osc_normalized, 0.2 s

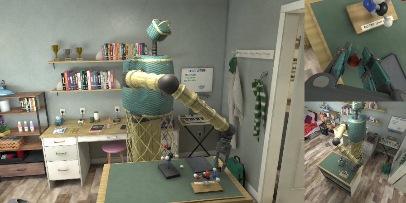R 752 63 67, 19 -40 -90, -86 -51 5, 28. Camera 1572 -811 769, -86 44 -25, 46 89 -1

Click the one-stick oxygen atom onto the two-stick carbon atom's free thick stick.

[-0.035, -0.078, 0.097, -0.052, 0.023, -0.217, 0.99]
